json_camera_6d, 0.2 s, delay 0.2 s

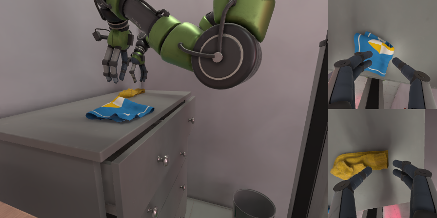R -146 -172 979, 1 97 23, 54 -20 82, 46, tips 0 -32 145, 12 31 146, -12 31 146. L -152 -107 549, -15 94 30, 22 -26 94, 45, tips 0 31 146, 12 -30 147, -12 -31 147. Base. Camera 328, -2 -97 -24
{"right": {"position": [-0.146, -0.172, 0.979], "rotation": [-0.842, -0.116, 0.528, 0.540, -0.204, 0.817], "gripper": 0.046, "thumb": [0.000, -0.032, 0.145], "index": [0.012, 0.031, 0.146], "middle": [-0.012, 0.031, 0.146]}, "left": {"position": [-0.152, -0.107, 0.549], "rotation": [-0.965, -0.204, 0.167, 0.218, -0.262, 0.940], "gripper": 0.045, "thumb": [0.000, 0.031, 0.146], "index": [0.012, -0.030, 0.147], "middle": [-0.012, -0.031, 0.147]}, "base": [0.000, 0.000, 0.000]}

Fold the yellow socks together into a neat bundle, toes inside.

{"right": {"position": [-0.145, -0.154, 0.984], "rotation": [-0.853, -0.116, 0.509, 0.521, -0.167, 0.837], "gripper": 0.046, "thumb": [0.000, -0.032, 0.145], "index": [0.012, 0.031, 0.146], "middle": [-0.012, 0.031, 0.146]}, "left": {"position": [-0.152, -0.107, 0.549], "rotation": [-0.965, -0.205, 0.166, 0.218, -0.263, 0.940], "gripper": 0.045, "thumb": [0.000, 0.031, 0.146], "index": [0.012, -0.030, 0.147], "middle": [-0.012, -0.031, 0.147]}, "base": [0.000, 0.000, 0.000]}
